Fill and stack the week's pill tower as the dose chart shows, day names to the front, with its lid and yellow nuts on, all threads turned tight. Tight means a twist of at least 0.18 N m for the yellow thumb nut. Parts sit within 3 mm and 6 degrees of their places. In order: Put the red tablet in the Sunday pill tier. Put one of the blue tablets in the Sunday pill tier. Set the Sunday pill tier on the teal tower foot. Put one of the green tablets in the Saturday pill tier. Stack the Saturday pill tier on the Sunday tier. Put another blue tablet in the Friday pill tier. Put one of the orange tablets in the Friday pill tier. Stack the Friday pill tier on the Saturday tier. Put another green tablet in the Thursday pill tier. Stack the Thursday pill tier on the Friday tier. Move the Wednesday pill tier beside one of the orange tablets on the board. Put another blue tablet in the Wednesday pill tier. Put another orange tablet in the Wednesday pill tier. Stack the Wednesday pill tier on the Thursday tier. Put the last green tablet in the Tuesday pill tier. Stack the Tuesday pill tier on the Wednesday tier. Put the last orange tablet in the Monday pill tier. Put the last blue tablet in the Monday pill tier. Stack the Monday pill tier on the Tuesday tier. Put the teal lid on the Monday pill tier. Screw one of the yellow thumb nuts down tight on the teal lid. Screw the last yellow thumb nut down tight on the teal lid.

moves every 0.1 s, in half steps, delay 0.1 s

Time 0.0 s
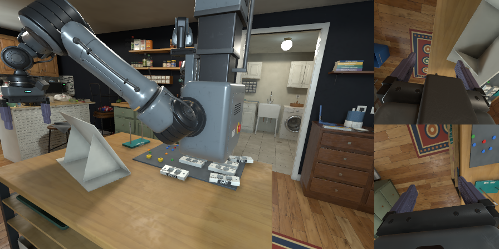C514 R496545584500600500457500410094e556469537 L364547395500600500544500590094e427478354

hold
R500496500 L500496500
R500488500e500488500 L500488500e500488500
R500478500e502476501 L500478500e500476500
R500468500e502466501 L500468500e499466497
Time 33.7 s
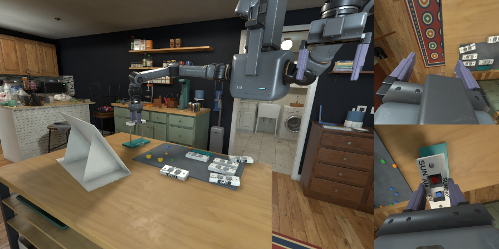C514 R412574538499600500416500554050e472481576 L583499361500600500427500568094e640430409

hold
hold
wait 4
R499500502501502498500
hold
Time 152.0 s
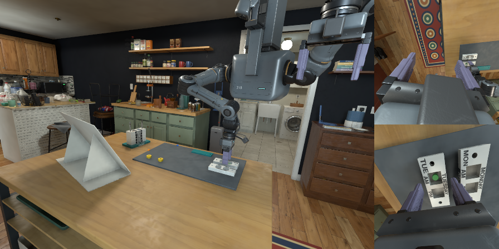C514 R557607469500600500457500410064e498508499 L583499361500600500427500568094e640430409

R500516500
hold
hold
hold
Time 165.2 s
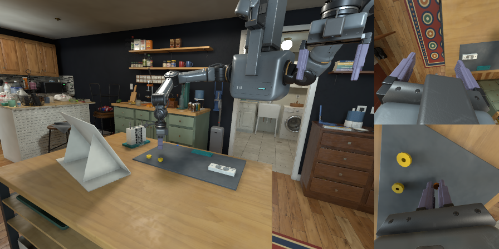C514 R466603495499600500486500599014e471499559 L583499361500600500427500568094e640430409

R590500453499518497500
R591502455501518498500
R590500453500518500500e508512442
R591500455500518500500
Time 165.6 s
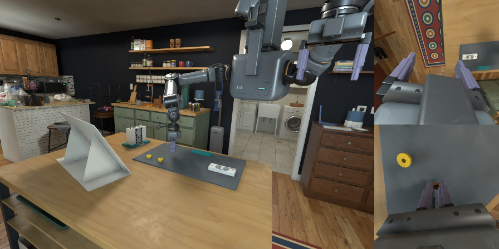C514 R486603484500600500500500600014e472502548 L583499361500600500427500568094e640430409

R589500454500518500500
R592500453501520498500
R590500453500520500500
R590500453500518500500e527502422
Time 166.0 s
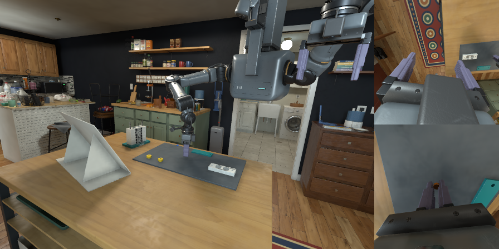C514 R506603474500600500515500599014e476507534 L583499361500600500427500568094e640430409

R591500455500518500500e530496419
R590498453498518499500e538496418
R591500455500518500500e545496417
R589500454500520500500e550498420
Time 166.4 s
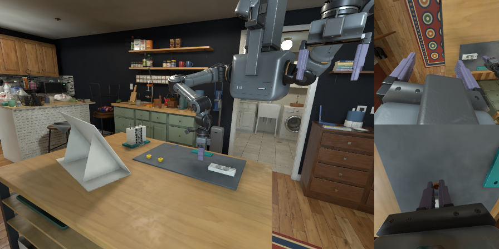C514 R526603463500600500528500596014e484506515 L583499361500600500427500568094e640430409

R592500453500520500500e553492423
R589502454500516500500e560496427
R584502456500514500500e561508439
R568506466501510498500e550514457
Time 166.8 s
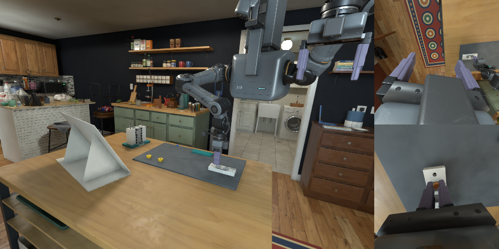C514 R546603453500600500541500591014e497506499 L583499361500600500427500568094e640430409

R550510475500506500500
R527514486
R509516495
hold
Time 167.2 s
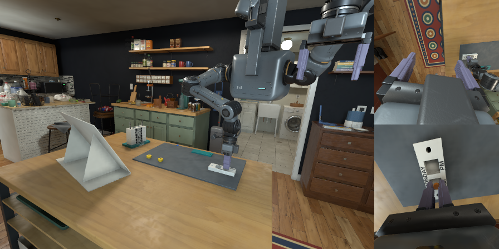C514 R553606449499600500543500590014e504509495 L583499361500600500427500568094e640430409

R500502500
hold
hold
R497500501
R496502500499500497500
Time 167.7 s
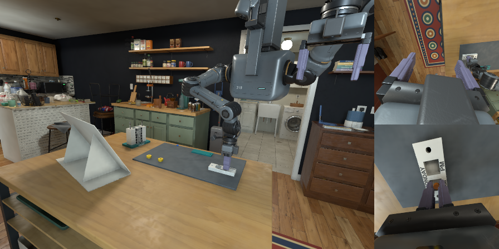C514 R553607449500600500543500590014e504509495 L583499361500600500427500568094e640430409

hold
R500500500500500500500
hold
hold
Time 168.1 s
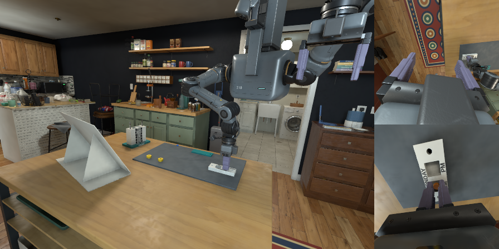C514 R552607449500600500543500590014e503509495 L583499361500600500427500568094e640430409

R498500499500500500520
R500500500
hold
hold
hold
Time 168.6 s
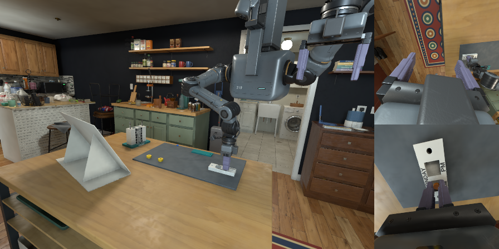C514 R552607449500600500543500590021e503509495 L583499361500600500427500568094e640430409

hold
hold
hold
R496490503
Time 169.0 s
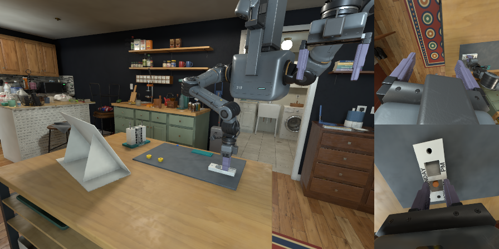C514 R552607449500600500543500590034e503509495 L583499361500600500427500568094e640430409

R491482509
R474484530
R459490553
R446494569
